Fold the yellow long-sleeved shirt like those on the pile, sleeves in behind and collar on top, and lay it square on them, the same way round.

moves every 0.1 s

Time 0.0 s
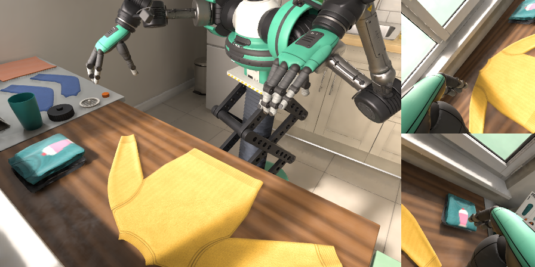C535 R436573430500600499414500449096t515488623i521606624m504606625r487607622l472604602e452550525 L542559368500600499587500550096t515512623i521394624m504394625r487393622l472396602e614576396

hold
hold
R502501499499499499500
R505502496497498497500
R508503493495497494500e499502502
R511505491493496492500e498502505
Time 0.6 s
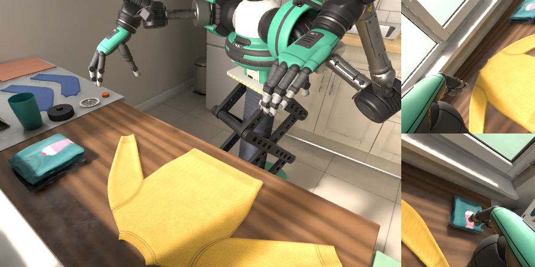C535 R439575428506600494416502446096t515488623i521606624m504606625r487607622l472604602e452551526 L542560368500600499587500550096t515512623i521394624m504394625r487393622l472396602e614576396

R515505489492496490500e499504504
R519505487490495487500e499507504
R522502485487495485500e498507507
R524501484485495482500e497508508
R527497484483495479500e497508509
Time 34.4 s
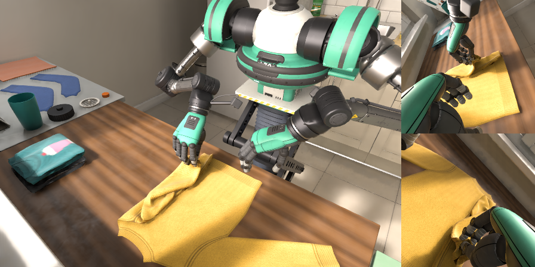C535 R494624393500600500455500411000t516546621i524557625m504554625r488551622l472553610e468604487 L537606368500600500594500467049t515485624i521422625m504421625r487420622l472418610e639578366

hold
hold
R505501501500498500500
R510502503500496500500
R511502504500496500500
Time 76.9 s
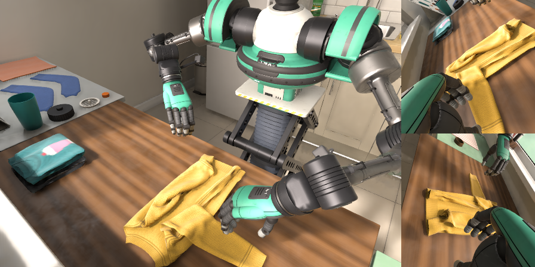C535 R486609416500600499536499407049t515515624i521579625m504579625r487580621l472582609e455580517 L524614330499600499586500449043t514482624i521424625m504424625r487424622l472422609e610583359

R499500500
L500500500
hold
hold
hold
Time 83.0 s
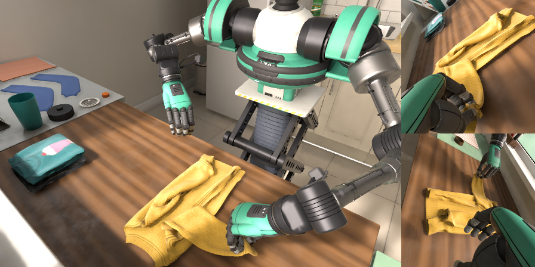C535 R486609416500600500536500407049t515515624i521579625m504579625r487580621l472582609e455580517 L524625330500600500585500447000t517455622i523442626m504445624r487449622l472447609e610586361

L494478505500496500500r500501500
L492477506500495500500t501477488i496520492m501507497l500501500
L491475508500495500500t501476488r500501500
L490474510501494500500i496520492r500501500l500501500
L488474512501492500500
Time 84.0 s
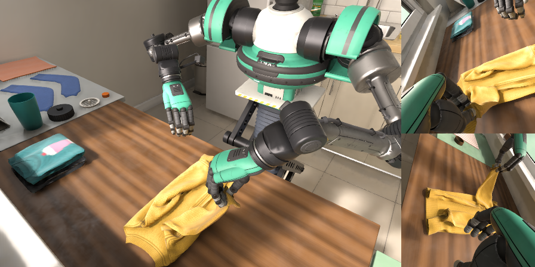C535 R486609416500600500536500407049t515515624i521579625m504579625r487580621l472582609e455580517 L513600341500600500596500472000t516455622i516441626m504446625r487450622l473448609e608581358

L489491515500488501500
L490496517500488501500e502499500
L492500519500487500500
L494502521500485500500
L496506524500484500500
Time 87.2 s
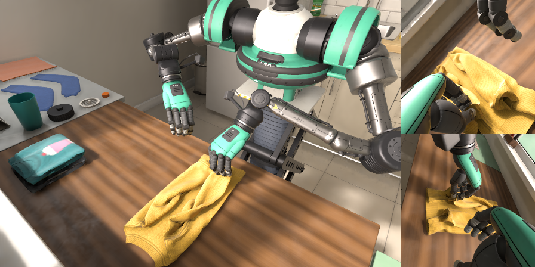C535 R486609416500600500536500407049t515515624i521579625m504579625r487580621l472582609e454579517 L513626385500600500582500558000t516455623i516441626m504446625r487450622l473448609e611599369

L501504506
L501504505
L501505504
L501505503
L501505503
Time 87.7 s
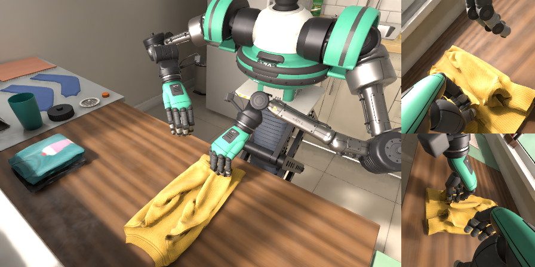C535 R486609416500600500536500407049t515515624i521579625m504579625r487580621l472582609e454579517 L514628387500600500582500558000t516455623i516441626m504446625r487450622l473448609e611600370

L501505502
L501503501
hold
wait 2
L501500501i503521492
L502500502t502483492i503518493m500505497r500498500l500498500
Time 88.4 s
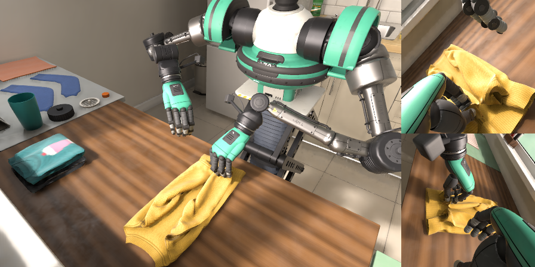C535 R486609416500600500536500407049t515515624i521579625m504579625r487580621l472582609e454579517 L514630388500600500582500558000t516455623i517441627m504446625r487450622l473448609e612600371

R500500500 L502499503t500499499i503507497m500498499r500493500l499493500
R499500499 L502499503t498507501i503503498m500497500r500493500l500494500
R499500499500501500500 L502500502t498515502i502496499m500491501r500493499l500490500
L502500501t498511502i502499500m500495501r500496500l500495500
R499499499 Lt499511501i501493500m500493500r500492500l500493500
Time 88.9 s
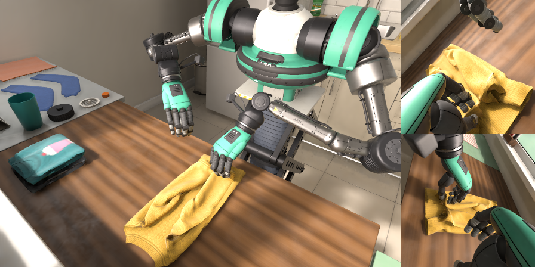C535 R485609415500600500535500406049t515515624i521579625m504579625r487580621l472582609e454579517 L515630389500600500582500558014t515467624i521439625m504439625r487442621l472438609e612600371

L501499500t500502500i500498500m500498500r500495501l500497500
R499500499500501500500 L501499500t500505500i499493500m500494500r500492500l500493500
R499500498 L501498500t500501500i499498500m500498500r500497500l500497500
R499500498500501500500 L502493499t500506500i500494500m500494500r500494500l500494500
R498500498 L502486498501500500500t500502500i500499500m500499500r500498500l500498500
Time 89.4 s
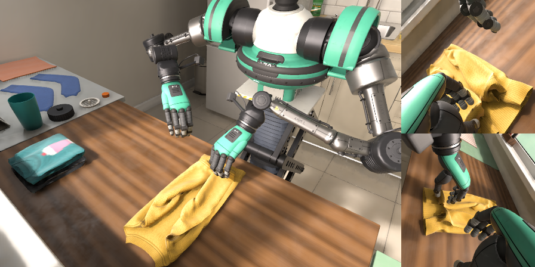C535 R485609414500600500534500406049t515515624i521579625m504579625r487580621l472582609e454579516 L516628389500600500582500558026t515473625i521433625m504433625r487433622l472431609e613600371

R498499498500501500500 L501479497502500501500t500506500i500494500m500495500r500494500l500494500
R498499498500502500500 L501475497502500502500t500501500i500498500m500499500r500498500l500498500
R497500495500503500500 L502477496502500502500t500505500i500495500m500495500r500495500l500495500
R496500490500504499500 L501482495502500501500t500502500i500499500m500498500r500499500l500499500e501491494
R493500484501506498500 L499490492503500501500t500504500i500497500m500496500r500497500l500497500e503492495
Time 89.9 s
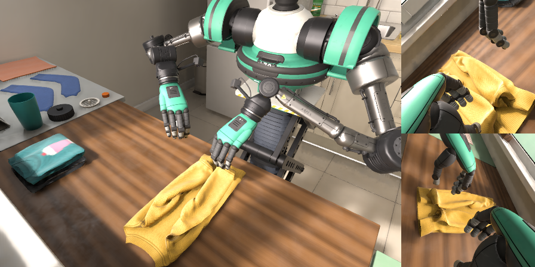C535 R483609412501600500530500404049t515515624i521579625m504579625r487580621l472582609e454581513 L516617387497600504582500558037t515479625i521427625m504427625r487427622l472425610e612597368

R489501479501508498500 L496495487503500502500t500502500m500498500
R487502473501511497500 L492499480503500502500t500503500i500497500m500497500r500497500l500497500
R485502468500513496500 L487499473503499502500
R483503464500514495500 L483499467504498503500i500498500l500498500
R482502461500514495500 L481499463504498503500t501502500m500499500r500498500
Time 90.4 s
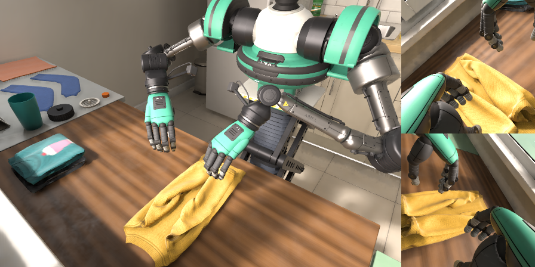C535 R476610396509600501509500400049t515515624i521579625m504579625r487580621l472582609e455587499 L511616375493599510581500559043t514482625i521424625m504424625r487424622l472422610e613594366

R482503460500515495500 L479499460503499503500i500499500r500499500
R481503459499516495500m500499500r500499500 L477499457503499503500i500499500m500499500r500499500l500499500
R481503459499516495500l500499500 L475500456503498503500
R481504459499516496500 L475500456503498503500t500501500i500499500m500499500r500499500l500499500
R482504461498515496500 L475500458502498503500
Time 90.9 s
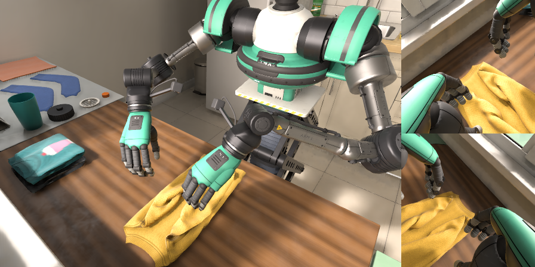C535 R466612374519598497480501402049t515515624i521579625m504578625r487579621l472581609e458590479 L498615352488598517580499561046t515484625i521423625m504423625r487422622l472420610e605592364

R483504464498514496500 L476500460502498503500
R485505467498512497500 L478499464502498503500e478491496
R487505470498510498500 L481499469
R490505476498508499500 L484500475500499501500l501499500
R492504481498506500500 L487500481500499501500
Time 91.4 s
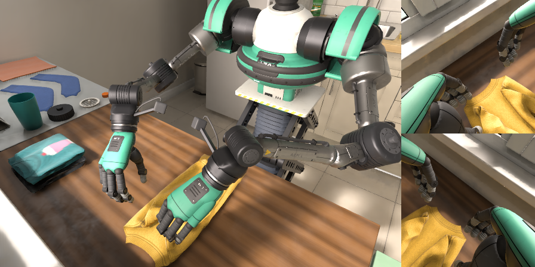C535 R459614356524597491461501408049t515515624i521579625m504578625r488579621l472581609e463589465 L487615334485597521578499562047t515484625i521422625m504422625r487422622l472420610e592588363

R493506486499504500500 L490501487
R495507488499503500500 L492504491
R496509490499502501500 L493507492
R497511491500502501500 L494510493
R497512492 L495513494
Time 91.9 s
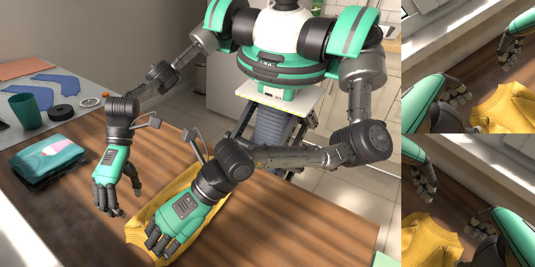C535 R456619349523597489456500410049t515515624i521579625m504578625r487579621l472581609e466588459 L482618328484597521578500563047t515484625i521422625m504422625r487422622l473419610e587587364

R498513493500501500500 L495515495
R499514495 L496516497
R500514497 L498516499
R500508499 L499510500
R500502500
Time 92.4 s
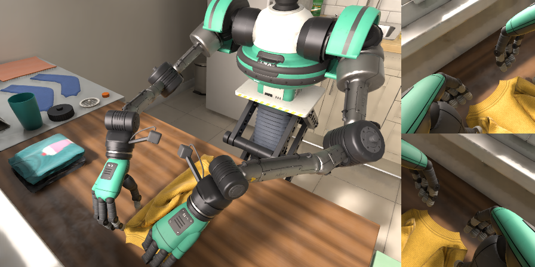C535 R455626347523597489455501411049t515515624i521579625m504578625r488579621l472581609e468589457 L480626326484597521578500563047t515484625i521422625m504422625r487422622l473419610e584589365

hold
hold
R500504499 L499504500
R499509498 L497509499500499500500
R499511497 L497510499
R499509497 L498509499500499500500
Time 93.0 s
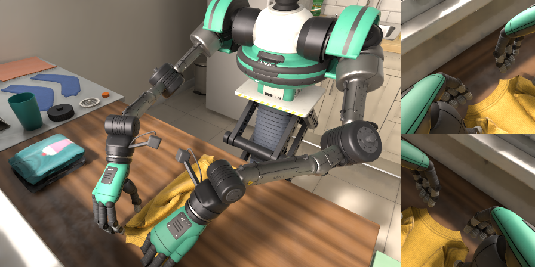C535 R455629346523597489455501411049t515515624i521579625m504578625r488579621l472581609e469590456 L479629326484597520577500563047t515484625i521422625m504422625r487422622l473419610e583589366

R500507499 L499508500
R500506500 L499507500
R500506500 L500506500
R500505500 L500505501
R501504500 L500504500
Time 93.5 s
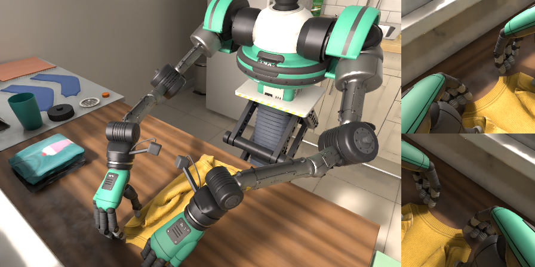C535 R455633345523597489455500411049t515515624i521579625m504578625r488579621l472581609e470590456 L479633326484597520577500564047t515484625i521422625m504422625r487422622l473419610e583590367

R501504500 L500503500
R500503500 L501503500
R500502500t500501500
R500501500 L500501500
hold
Lm500499500r500499500
hold
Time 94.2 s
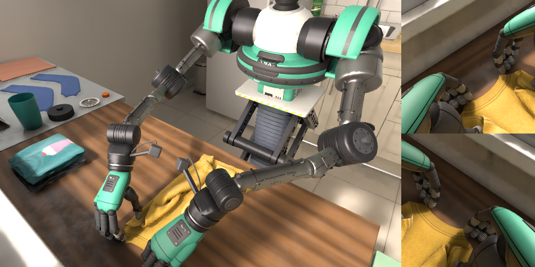C535 R455634345523597489455500411048t515515624i521579625m504578625r488579621l472581609e471591456 L479634326483597520577500564047t515484625i521422625m504422625r487422622l473419610e582591367

Rt500503500i500498500m500498500r500498500l500498500 Lt500499500m501500500r500502500l500501500
R500501501t500504500m500499500r500495500l500494500 Lt500495500i500503500m500502500r500506500l500506500
R501502501t500510499i500495500m500497500r500494500 L501501501t500489498i500505499m500503499l500507500
R501502501t501518497i499491499m500495499r500495500l500496500 Lt501481497i500510499m500506499r500505500
Rt501519496i499490499m500494499r500495500l500497500 L501501501t502475493i500514497m500508498r500504500l500504500
R501502502t501519495i500489498m500492499r500494500l500496500 L501501501t502480494i500512498m500508499r500505500l500504500
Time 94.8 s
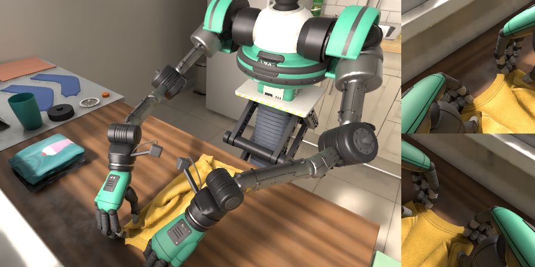C535 R455634345523597488455500411024t516532622i520569625m504573624r488573621l472574609e471591456 L479634326483597520577500564020t516465621i521433624m504428624r488428622l473427610e583591367

Rt500508498i500493499r500493500l500494500 L501501501t501489497i500508499m500507500r500506500l500506500
R501501502t500501501m500496500r500493500l500494500 L502501501t499500501i500503500r500507500l500506500
Rt499486505i500504502m500500501r500499500l501498500 Lt499503502m500504500r500507500l500506500
R501502502t499490504i500504502r500496500l501497500 L501501501t499505503i500500501r500506500l500505500
Rt499500500i500499500m500499500r500496500l500497500 L501501502m500502500r500504500
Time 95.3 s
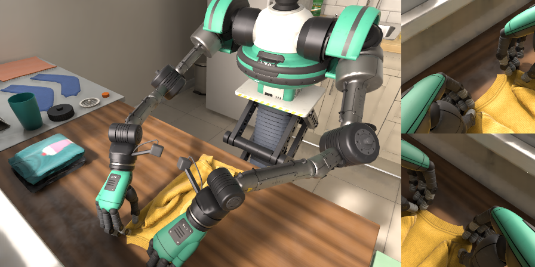C535 R455634346523597488455500411020t516531624i521566625m504568625r488567621l473568609e471592457 L480634327484597520577500564005t516458620i521440623m504436624r488437621l473436610e584591367

R500501502t501512496i500493498m500496499r500495501l500496500 Lr500503500l500502500
R500501502t501517495i500490498m500495499 L501501501t500498500i500502500m500503500r500503500l500502500
R501502502t502519493i500490497m500494498 L501501501t500494498i500504499m500504500l500502500
R501502502t502515493i500491497m500495498r500497500l500498500 L502501501t501491497i500506498m500504499r500502500l500502500
R501502502t502512495i500491497m500495499r500496500l500497500 L502501501t501487495i499508498m500505499r500502500l500502500
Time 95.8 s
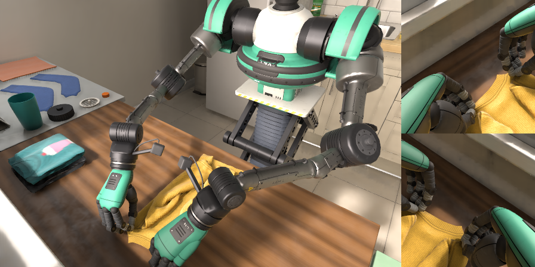C535 R456634347523597488455500411000t516549618i521557623m504560623r488562622l473563609e470592458 L480634327484597520577500564000t516455620i521444623m504440624r488441621l472439610e585592367

R501502502t502511495 L501501501t501487494i499508497m500505498r500502500l500502500
R501502502t502511495i499489496m500497500r500497500l500498500 L501501501t502486493i499510496m500505498r500503500l500502500
R501502502t502512494i499488495m500496499r500497500l500497500 L501501501t502486494i500511496m500504499l500502500
R501502502t502512494r499497500 L501501501t503487494i500512496l500502500
R501502502t502512494i499487496r499497500 L501501501t503487493i500513495m500503499r500502501l500502500
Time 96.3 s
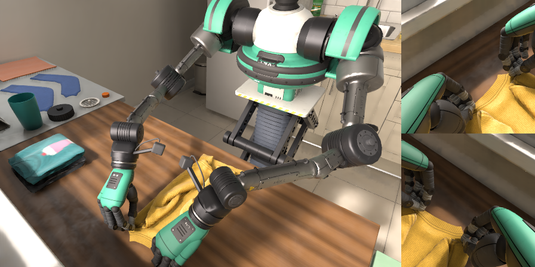C535 R456634347523597488455500411000t516551618i522557624m504556622r488558622l472559609e470592458 L481634328484597520577500564000t515450619i521443624m504445623r488444621l472442610e585592367

Rt502512494m500498500l500499500 L501501501t503486493i499514495m500504499r500503501l500503500
Rt503513494i498486495m500497500r500498500l500499500
Rl500498500 Lm500504499
Rt503514493i499485494m500496499r500498500l500498500 Lt503485493i498515494m501504499r500502500l500501500
Rl500498500
Rt503515492 Lt503485492m500504498l500501500
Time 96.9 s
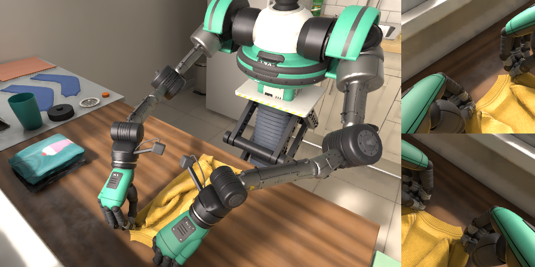C535 R456634348523597488455500411000t515552619i522556625m504554623r487554621l472555609e470593459 L481634328484597520577500564000t515449620i520443625m505447624r488448622l472446610e586592367

Rr500499500 Lt503484492i500517494m500505498r500501500l500502500
Ri498485494m501496498 Li500517493
R500501501l500499500
R501497501 L501497501t504483491i499517493m500505498r500501500
R501493501 L501493501
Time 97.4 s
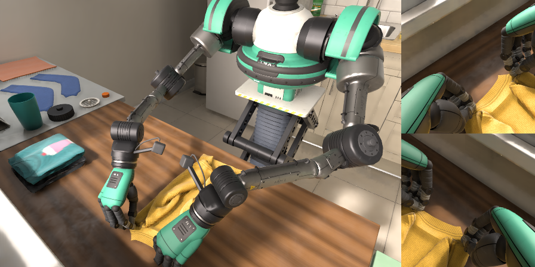C535 R456634348523597489455500411000t515552619i520557625m504554623r487553621l472554609e470593459 L481634328484597520577500564000t515449620i521444625m504447624r488449622l472447610e586592367

R500490500t503512494i500485494m500497499 L500489500t503486493i499515494l500501500
R500489500t502505499i500490497m500499500e495495502 L500489500t502493497i498510496m501503499r500501500
R501489501t501501500i500492497m500500501r500499500 L500490501t502492497i498511496
R500490501t502506498i499490497m500499500 L500490501t503488495i498513495m501503499
R500490500t500494504i499495500m500498501r500496500l500495500 L500489500t503485493i498515494m500504498
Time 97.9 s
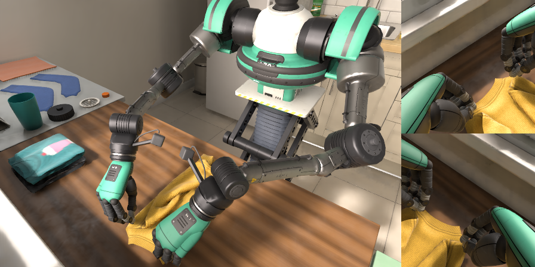C535 R456628348523597489455500411000t515550621i522557626m504554624r487552621l472554609e468591459 L481628328484597520577500564000t515450621i521444626m504448624r488450621l472448610e586591366

R501491500t500494504m500497501r500496500 L501491500t503482490i498517493m500506497r500501500
R501494500t500494503i499494499m500496501r500499500l501500500 L501494500t504481489i499518492l501501500
Rt501506498i499491497m500498499r500501500 Lt504484491i499517493r500499500l501499500
Rt501503499i500494498 Lt502493496i498511496m500503499
Rt501502499m500500499 Lt500501500i498505499m500501500
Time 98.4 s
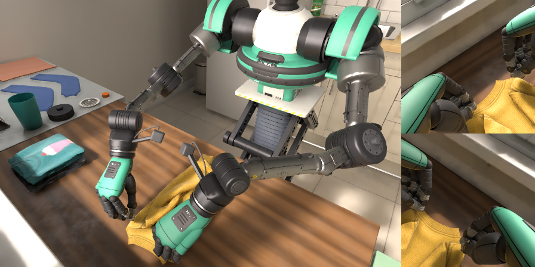C535 R457626348523597489455500411000t515546624i521554626m504552625r487550621l473553609e468590459 L481626328484597520577500564000t514450620i522445626m504449624r488450621l473448610e586590366

Ri500496499r500501500 Lt501503500i500504498m500499500r500499500l500499500
R500500499500498501500t500497500i499498499m500502500r500503500l499503500 L500500500499502499500t500507501i500501499m500497500r499497500l499497500
R500501499501497502500t500493500i500503499m500504500r500506500l500505500 L499501500498504499500t500513502i500496500m500494501r499493500l500495500
R501501499501496503500t500488501i500507499m500507500r500508500l499508500 L499502500498504499500t499516503i500492501m500492501r500493500l500493500
R501501499501496503500t500494501i500503500m500504500r500505500l500505500 L499502500498504498500t500512502m500493501r500492500l501494499
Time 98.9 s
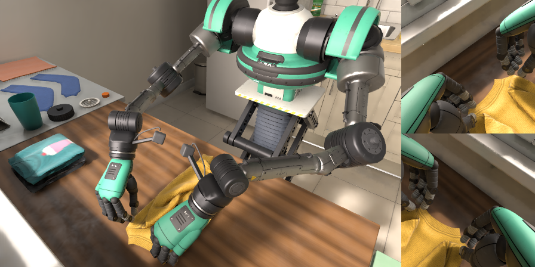C535 R457627348520597491459500409007t515536624i521558625m504557625r487558621l472559609e468590458 L481627328486597518580500560010t514465623i522440626m504442625r487443621l473441610e586590365

R500501498501496502500t500492500i500507500m500507500r500507500l500506500 L499501500497504498500t500508501i499494500m500494500r500493500l501494499
R500501498501496502500t500495500i500504500l500505500 L499501501498504499500t500506501i499496500m500495500r500493500l500493500
R501501499501497503500t500493500i500507500m500507500r500507500l500507500 L499501500498504499500t500505501i499496500m500495500r500494500l499492500
R501501499501497503500t500497500i500503500m500503500r500503500l500504500 L499501500498504498500t501504501i500496500m500495501r500495500l499493500
R500501499501496502500t500494500i500506500m500506500r500506500l500506500 L499501500498504498500t501504500i500495499m500495500r500495500l500494500
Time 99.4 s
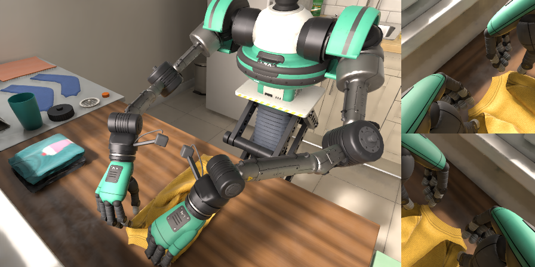C535 R457628347517598494465500406021t515529624i521565625m504565625r487565621l472567610e468588456 L481628328490598516584500554024t514473624i521434626m504434625r487433621l472431609e584589365

R500501499501496502500i500504500m500504500 L499501500497504499500t501503500i500497499
R501501498501496503500t500493500i500506500m500506500r500506500l500506500 L499501500497504499500t500505500i500496500m500495500r500495500l500496500
R501501498500496503500t500496500i500503500m500503500 L499502500498504499500i500497500l500497500
R501501499500497502500t500494500i500506500m500506500r500506500l500506500 L499502500498504499500t500505500i500495500m500495500r500495500l500495500
R500501499501497502500i500504500m500504500r500504500 L499501500498504499500
